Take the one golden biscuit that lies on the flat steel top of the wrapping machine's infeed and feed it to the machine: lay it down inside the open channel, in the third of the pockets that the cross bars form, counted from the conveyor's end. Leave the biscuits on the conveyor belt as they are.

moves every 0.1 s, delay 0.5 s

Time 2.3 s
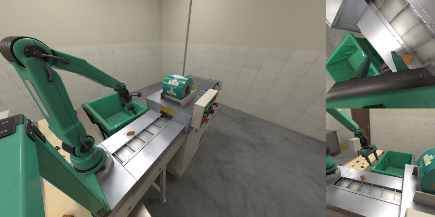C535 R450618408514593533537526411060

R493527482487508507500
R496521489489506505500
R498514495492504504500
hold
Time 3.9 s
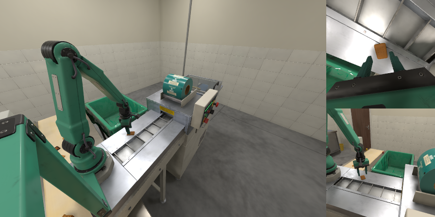C535 R443645386501600501505501400048

hold
hold
R500500500500500500484
hold
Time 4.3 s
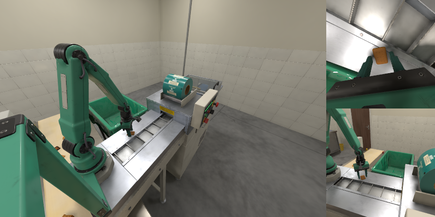C535 R443650386501600501504501400048

hold
hold
hold
R500500500500500500496
hold
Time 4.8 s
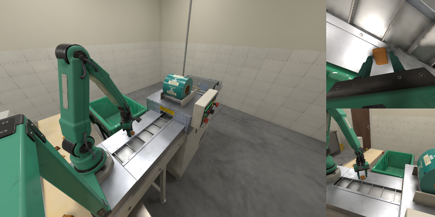C535 R443651386501600501504501400048

hold
R505490499500504500500
R510481499500508500500
R518477499500515500500
R524480498500520500500
R528487498500523500500
R530492497500525500500
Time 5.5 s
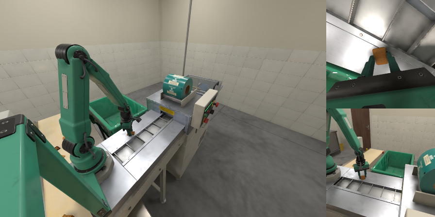C535 R443651386501600501504501400035

R532496497500525500500
R532499497500525500500
R533501498500525500500
R533504497500525500500
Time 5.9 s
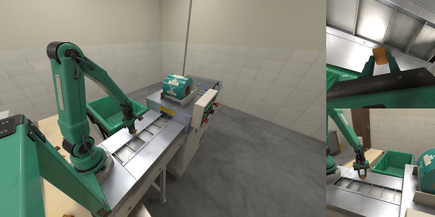C535 R449644386501600501487502401035

R530511497500522500500
R525519498500519500500
R516528499
R509533500
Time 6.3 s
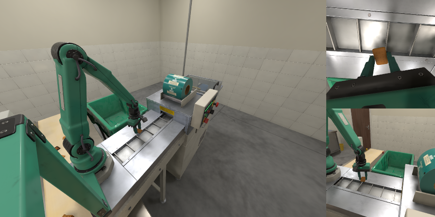C535 R459643385501600501460501408035

R503530499
R501524499501501499500
R500514499
R500507500
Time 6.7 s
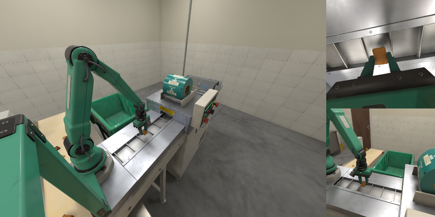C535 R468647384501600501440501420035

R500502500500500500500
hold
hold
R500501500500500500510
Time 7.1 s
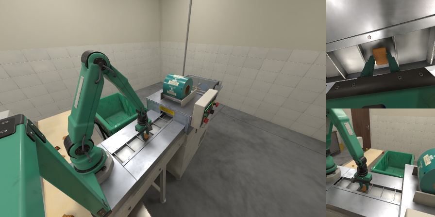C535 R470656384501600501437502422035

R500501500500500500509
hold
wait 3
R500496500
R500490500
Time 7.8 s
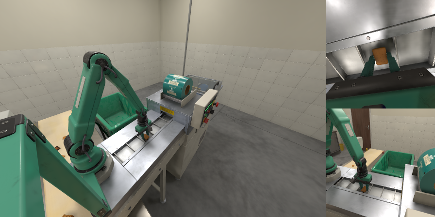C535 R470657384502600502437502423036

R500478501
R500465501501500499500
R501455501504500497536
R502450502508500493500
R503451503511500490500
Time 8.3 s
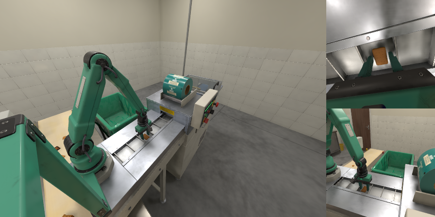C535 R470657384502600502437502422044

R502456503513500488500
R502463503512500489500
R502472502510500491500
R502481501507500494500
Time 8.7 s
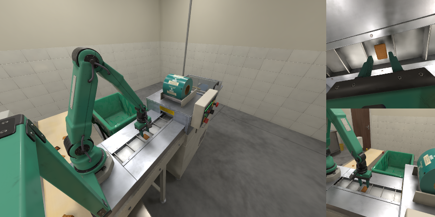C535 R470648384503600503437504423044

R501490501
hold
hold
hold
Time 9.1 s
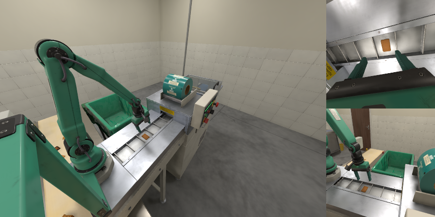C535 R471633385515598516438521424080

hold
hold
hold
hold
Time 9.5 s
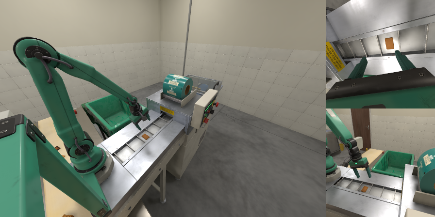C535 R471628385520596521440529426080

hold
hold
hold
hold
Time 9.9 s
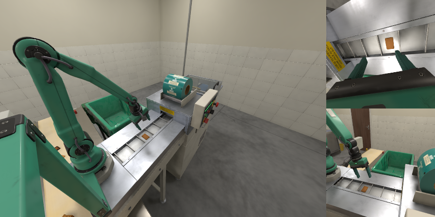C535 R471628385520596521440529426080

hold
hold
hold
hold
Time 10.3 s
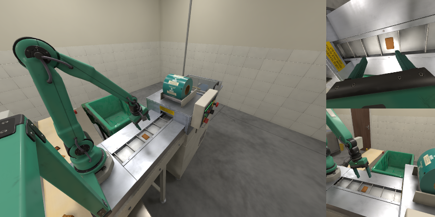C535 R471628385520596521440529426080

done
